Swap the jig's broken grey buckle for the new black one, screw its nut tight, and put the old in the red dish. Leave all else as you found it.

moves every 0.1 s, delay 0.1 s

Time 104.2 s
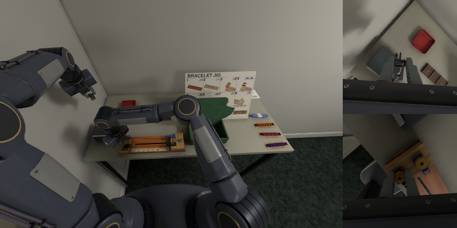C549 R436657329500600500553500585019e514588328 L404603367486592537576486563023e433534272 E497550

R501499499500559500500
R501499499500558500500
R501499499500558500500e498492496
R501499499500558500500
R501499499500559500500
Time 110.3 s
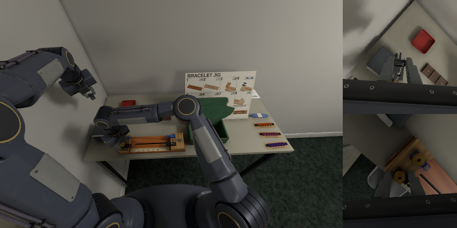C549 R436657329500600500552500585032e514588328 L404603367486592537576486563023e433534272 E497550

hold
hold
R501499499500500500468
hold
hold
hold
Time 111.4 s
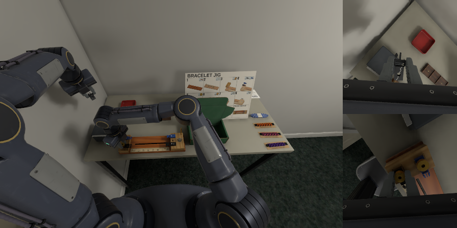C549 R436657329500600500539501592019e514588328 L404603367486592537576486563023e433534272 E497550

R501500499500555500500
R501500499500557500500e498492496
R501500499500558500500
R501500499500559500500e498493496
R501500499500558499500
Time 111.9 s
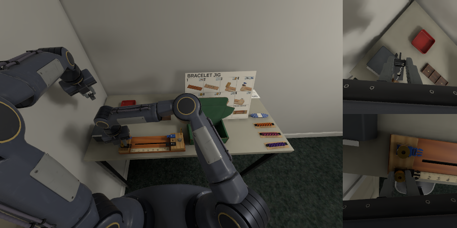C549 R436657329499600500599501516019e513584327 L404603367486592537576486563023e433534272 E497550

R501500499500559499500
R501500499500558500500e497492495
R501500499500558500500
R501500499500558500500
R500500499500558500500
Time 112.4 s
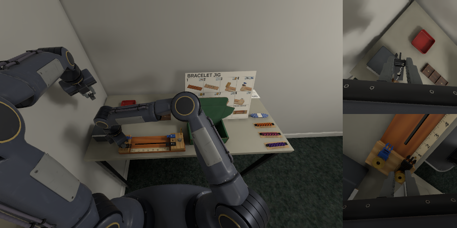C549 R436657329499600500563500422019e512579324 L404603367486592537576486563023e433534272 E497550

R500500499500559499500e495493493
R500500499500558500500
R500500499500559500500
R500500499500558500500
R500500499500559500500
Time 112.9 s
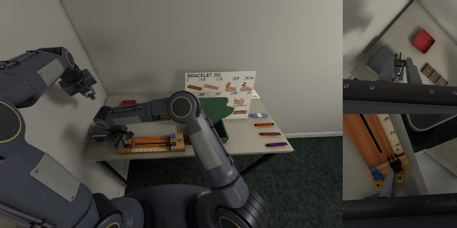C549 R436657329500600500464500407019e510574319 L404603367486592537576486563023e433534272 E497550

R500500499500559500500e495492491
R500500499500559500500
R501500499500558500500
R501500499500559500500
R501500499500558500500
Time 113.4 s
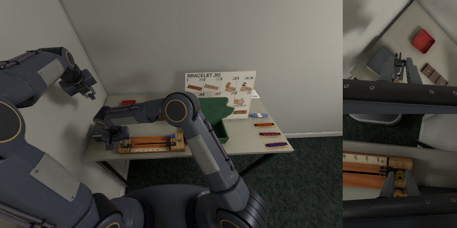C549 R436657329500600500401500486019e507568314 L404603367486592537576486563023e433534272 E497550

R501500499500559500500e493494489
R501500499500559500500
R501500499500559500500
R501500499500554500500
R501500499500535500500
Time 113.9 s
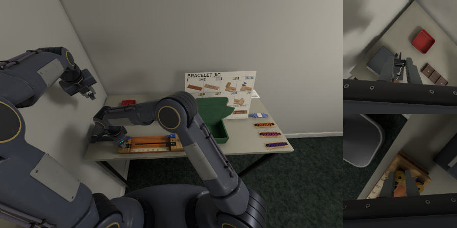C549 R436657329499600500439500579019e503564307 L404603367486592537576486563023e433534272 E497550

R501500499500514500500
hold
hold
R501500499500500500513
hold
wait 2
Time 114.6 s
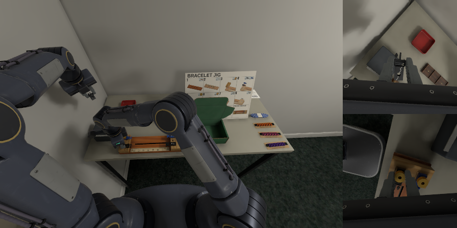C549 R436657329499600500458500591019e502563304 L404603367486592537576486563023e433534272 E497550

hold
hold
R501499499500496500500
R501499499500476500500
R501499500500455500500e507508514
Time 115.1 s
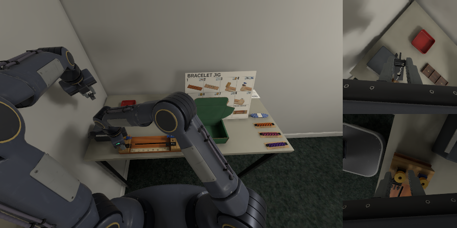C549 R436657329500600500453500588032e502563305 L404603367486592537576486563023e433534272 E497550

R501499500500444500500
R501499500500442500500
R501499499500441500500
R501499499500441501500
R501499499500441501500e508510515
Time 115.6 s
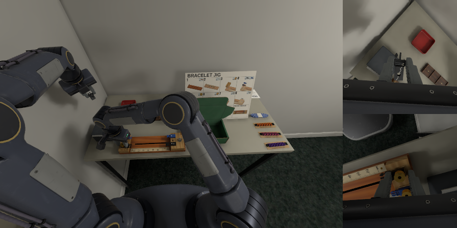C549 R436657329500600500400500507032e505567311 L404603367486592537576486563023e433534272 E497550

R501499499500441500500
R501500499501443500500
R501500499500441500500
R501499499500442500500e506512512
R501499499500442500500
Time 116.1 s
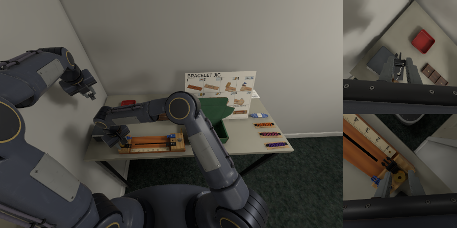C549 R436657329500600500445500416032e509571317 L404603367486592537576486563023e433534272 E497550

R501499499500442501500
R501499499500441500500
R501499499500442500500e504513509
R500499499500442500500
R501499500500441501500
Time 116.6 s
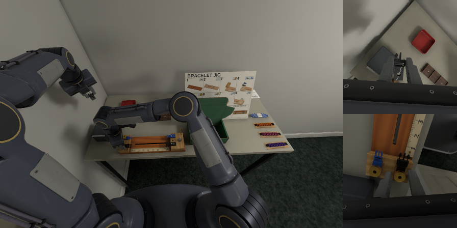C549 R436657329500600500546500411032e511577322 L404603367486592537576486563023e433534272 E497550

R501499499501442501500
R501499499501442500500e503511507
R501500499500442500500
R501500499500441500500
R501499499500441500500
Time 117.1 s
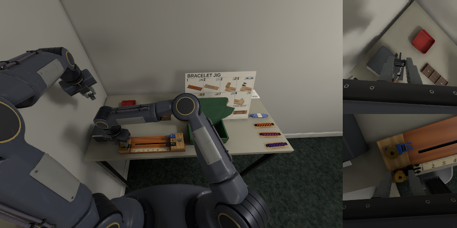C549 R436657329500600500600500496032e513583326 L404603367486592537576486563023e433534272 E497550

R501499499500441500500e502511505
R501499499500443501500
R501499500500442501500
R501499499501445500500e501510504
R501500499501465500500
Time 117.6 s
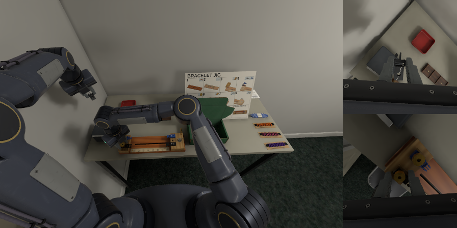C549 R436657329500600500553500585032e514587328 L404603367486592537576486563023e433534272 E497550

hold
hold
R501499499500500500500
hold
hold
R501499499500500500468
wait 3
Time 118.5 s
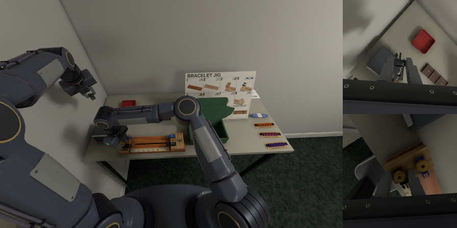C549 R436657329500600500533500594027e514589329 L404603367486592537576486563023e433534272 E497550

hold
hold
R501499499500504500500
R501499499500524500500
R501499499500545500500
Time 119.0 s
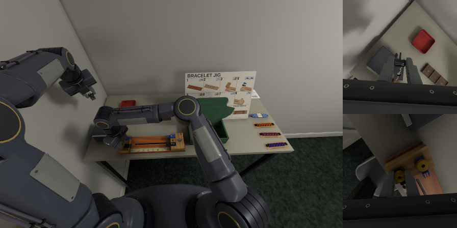C549 R436657329500600500538500592019e514589329 L404603367486592537576486563023e433534272 E497550

R501500499500557500500
R501500499500558500500e499494497
R501500499500559500500
R501500499500558500500
R501500499500558500500
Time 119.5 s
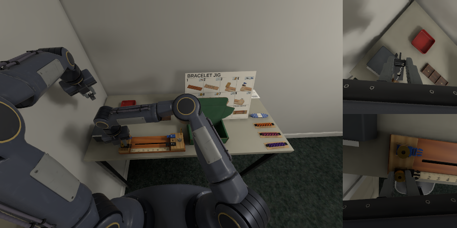C549 R436657329500600500599500517019e513585327 L404603367486592537576486563023e433534272 E497550

R501500499500559500500e498492495
R501500499500558500500
R501500499500558500500
R500500499500558500500e497492494
R500500499500558500500
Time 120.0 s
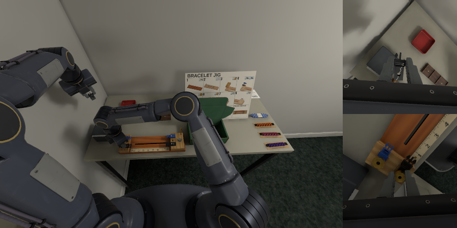C549 R436657329500600500563500422019e512579324 L404603367486592537576486563023e433534272 E497550

R500500499500558500500
R500500499500559500500
R500500499500558500500e496492492
R500500499500559500500
R500500499500558500500
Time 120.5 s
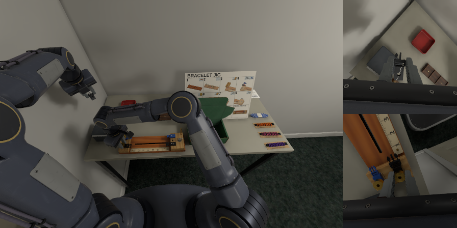C549 R436657329500600500463500407019e510574320 L404603367486592537576486563023e433534272 E497550

R500500499500558500500
R500500499500558500500e494492491
R501500499500559500500
R501500499500558500500
R501500499500559500500
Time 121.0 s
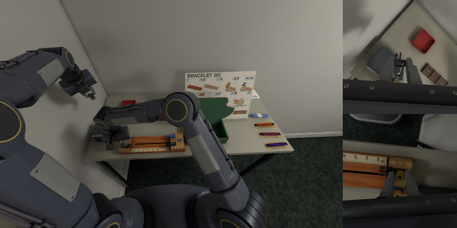C549 R436657329500600500401500487019e507569314 L404603367486592537576486563023e433534272 E497550

R501500499500558500500e493494489
R501500499500558500500
R501500499500559500500
R501500499500555500500
R501500499500535500500
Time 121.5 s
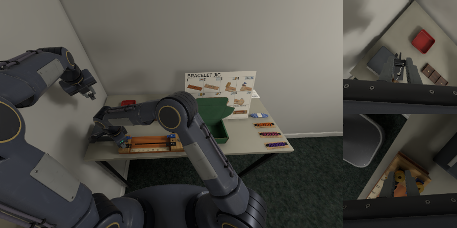C549 R436657329499600500439500580019e503564307 L404603367486592537576486563023e433534272 E497550

hold
R501500499500502500500
hold
R501500499500500500513
hold
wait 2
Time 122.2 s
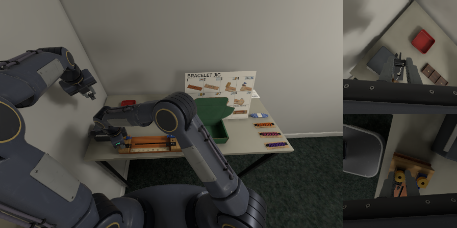C549 R436657329499600500457500591019e502563305 L404603367486592537576486563023e433534272 E497550

hold
hold
R501499499500496500500
R501499499500476500500
R501499499500455500500e507507514
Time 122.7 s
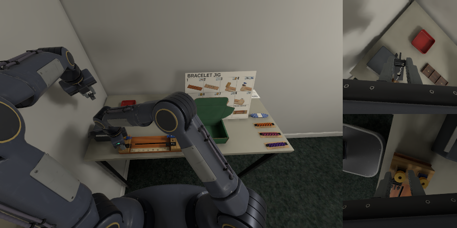C549 R436657329500600500456500590032e502563305 L404603367486592537576486563023e433534272 E497550

R501499499500444500500
R501499500500443500500
R501499499500442500500
R501499499500442501500
R501499499500442501500e508511514
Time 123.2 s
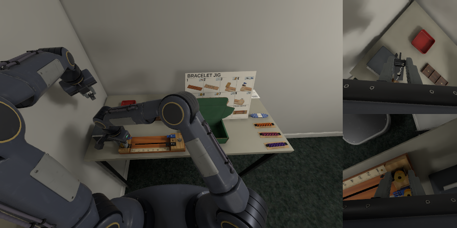C549 R436657329500600500401500517032e505567311 L404603367486592537576486563023e433534272 E497550

R501499500500442500500
R501500499500441500500
R501499499500442500500
R501499499500442500500e505512512
R501499499501441500500
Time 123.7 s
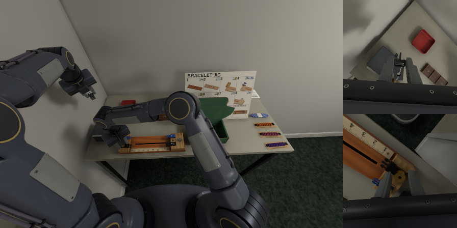C549 R436657329500600500436500423032e509572317 L404603367486592537576486563023e433534272 E497550

R501500499500442501500
R501500499500442500500
R501499500500442500500e504513509
R501498499500441500500
R501499499500442501500
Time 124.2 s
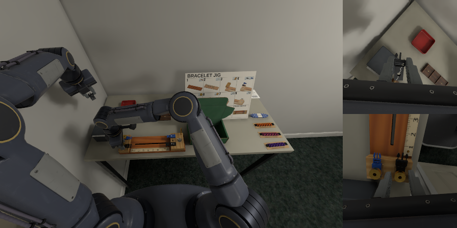C549 R436657329500600500536500407032e511578322 L404603367486592537576486563023e433534272 E497550

R500499499500442501500
R501499499500442500500e502512507
R501500499501442500500
R501500499501442501500
R501499499500442501500e502510505
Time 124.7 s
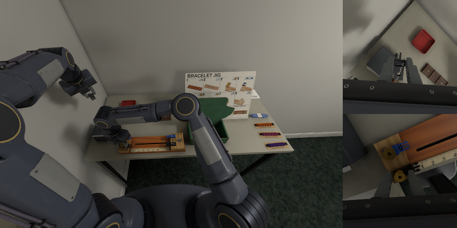C549 R436657329500600500599500486032e513583326 L404603367486592537576486563023e433534272 E497550

R501499499500442500500
R501499499500442500500e501512505
R501499499500441500500
R501500500500447501500
R501499499500465501500
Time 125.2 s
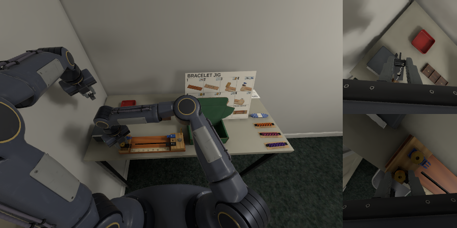C549 R436657329500600500561500579032e513588328 L404603367486592537576486563023e433534272 E497550

hold
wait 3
R501499499500500500468
hold
hold
hold
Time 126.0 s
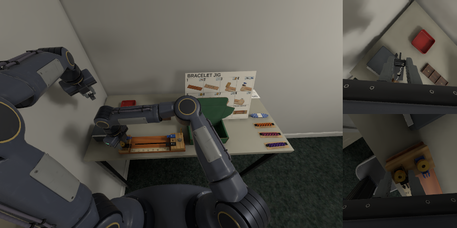C549 R436657329500600499534501594032e514589329 L404603367486592537576486563023e433534272 E497550

hold
hold
R501500499500504500500
R501500499500523500500e499501500
R501500499500544500500
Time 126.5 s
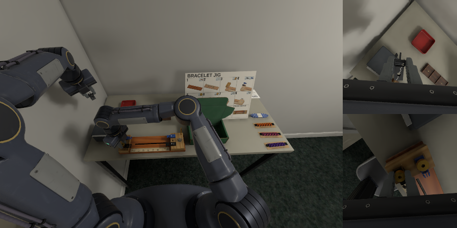C549 R436657329500600499538501592019e514589329 L404603367486592537576486563023e433534272 E497550

R501500499500556500500
R501500499500558499500
R501500499500557499500e497493496
R501500499500557500500
R501500499500557500500
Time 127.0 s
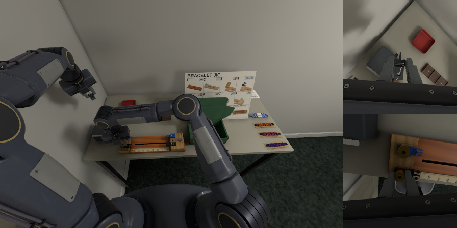C549 R436657329500600500598501518019e513585327 L404603367486592537576486563023e433534272 E497550

R501500499500557500500e497492495
R501500499500557499500
R501500499500557499500
R501500499500557500500e496492494
R501500499500559500500
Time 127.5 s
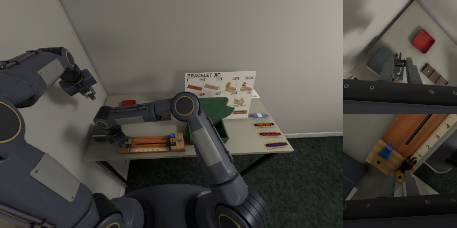C549 R436657329500600500565500424019e512580324 L404603367486592537576486563023e433534272 E497550

R501500499500558500500
R501500499500558500500
R501500499500558500500e495492493
R501500499500557500500
R501500499500557500500
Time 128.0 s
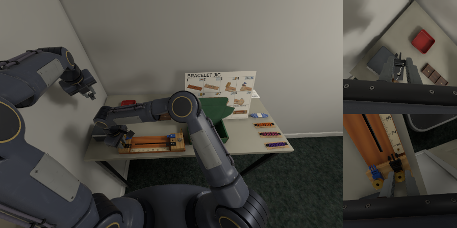C549 R436657329499600500468500405019e510574320 L404603367486592537576486563023e433534272 E497550

R501500499499558500500
R501500499499558500500e493494492
R501500499500558500500
R501500499500558500500
R501500499500554500500
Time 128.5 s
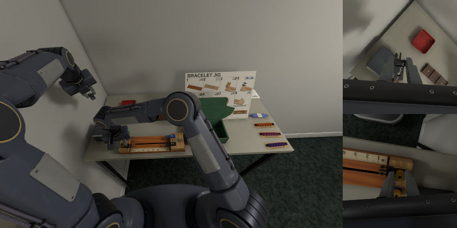C549 R436657329500600500402500481019e508569315 L404603367486592537576486563023e433534272 E497550

R501500499500535500500
R501500499500515500500
hold
hold
R501500499500501500516
hold
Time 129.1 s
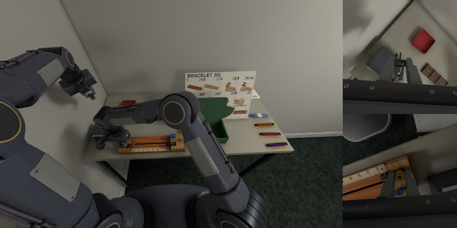C549 R436657329500600500402500521020e506567311 L404603367486592537576486563023e433534272 E497550

hold
hold
R501497500
R501485500
R503471499500501500500e508491498 L502500500
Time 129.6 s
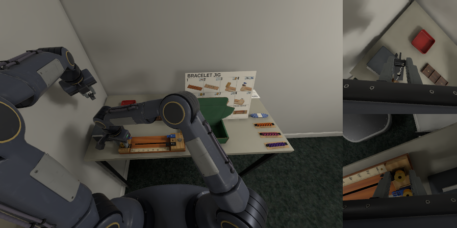C549 R436657329500600500402500522036e506567311 L404603367486592537576486563023e433534272 E497550

R512461499501503500500 L505506508499501501500
R525462499503505501500 L509515520499502502500e514506527
R543469500505510501500 L515525534498504503500e519512542
R558479500506513501500 L519531543498505503500e518519550
R564485500506515502500 L520536548498506503500e516526554
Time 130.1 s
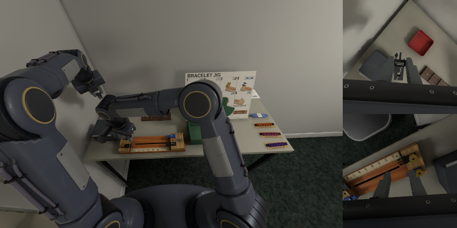C549 R449640329499600505405497532036e517555307 L408611378485593535579490560023e438536282 E497550

R565485499506515503500 L520538550498506504500
R565486499506515503500 L520537550498506504500
R567485500506515503500 L521538549498506503500
R566486500506515503500 L518541543499506503500
R564486500506515503500 L514542534499505502500
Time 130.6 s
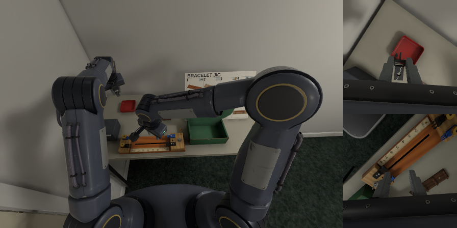C550 R482632330496598517418487556036e546538293 L418631404483594531586498552023e445554309 E497550

R564486499506515503500 L509537521
R565485499506515504500 L504529509
R565485499506515505500 L501516501501500501500
R561486499506514505500
R554488500505512504500
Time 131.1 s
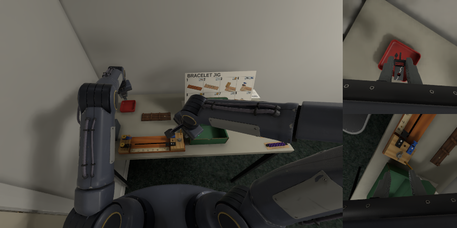C549 R516625330493595529437473573036e570534269 L421647412482593531587500549023e446567320 E497550

R544490500504510503500
R530493500502507502500
R518496499501504501500
R508498499
hold
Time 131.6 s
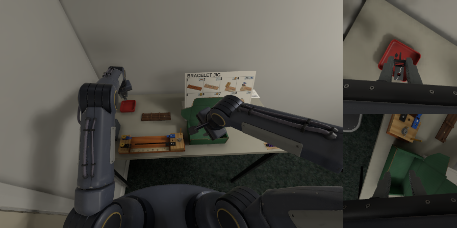C549 R533621330493593535449466579036e580536251 L421646412482593531587500549023e446567321 E497550

hold
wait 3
R499499499
R498499499
hold
hold
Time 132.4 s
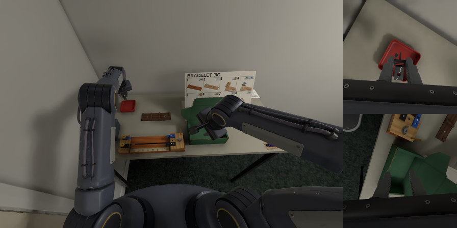C549 R533621330493594535449467579036e580536251 L421646412482593531587500549023e446567320 E497550

hold
L499512500e503507505
L499526501e503513509
L499534501e501517510
L500532500e500516509
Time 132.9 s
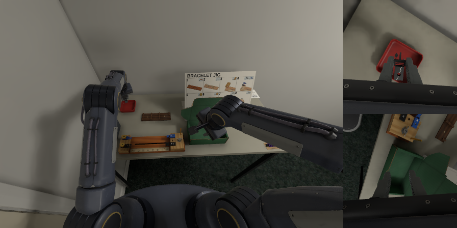C549 R533621330493593535449467579036e580536251 L420654412482593531587500549023e447570322 E497550

L500529499e500515508
R500499499 L499523499e500512507
L499520499
L500517499
L501510499
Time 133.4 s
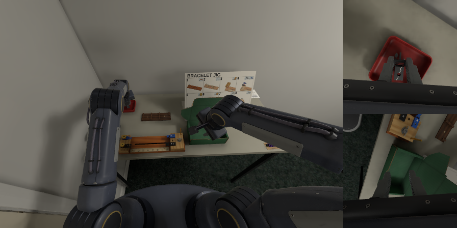C549 R533621330493593535449467579036e580536251 L420667413482593531587500549023e447576326 E497550

L500503499
hold
hold
L500499499500500500519
hold
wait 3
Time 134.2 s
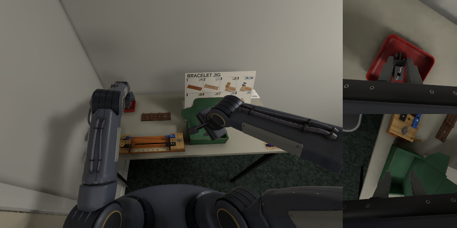C549 R533621330493593535449467579036e580536251 L420669413482593531587500549031e447578327 E497550

hold
L500491499
L500478499
L501464497
L502457492501500499500
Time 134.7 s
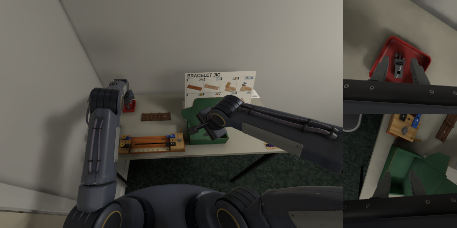C549 R533621330493594535449467579036e580536251 L420664412482593531587500549042e447575326 E497550

L503453481502501497500
L505455468504501496500
L508459459505501495500
L509465457505502495500e480455453
L507472462504502495500
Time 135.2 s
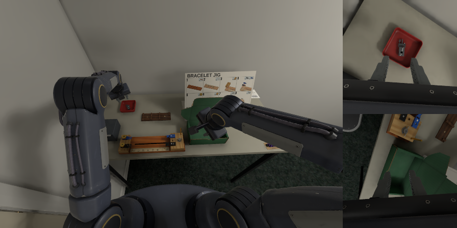C549 R533621330493594535449467579036e580536251 L423641399488592537588492547042e444555311 E497550

L505479472503501496500
L504488483502500497500
L502495492501500499500
hold
hold
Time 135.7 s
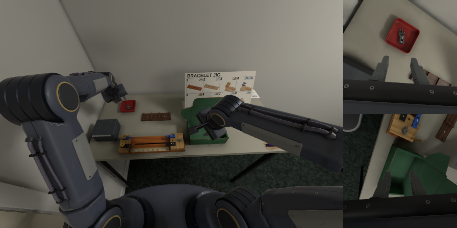C549 R533621330493594535449467579036e580536252 L425634389493591542588485545042e438543296 E497550

hold
hold
hold
hold
hold
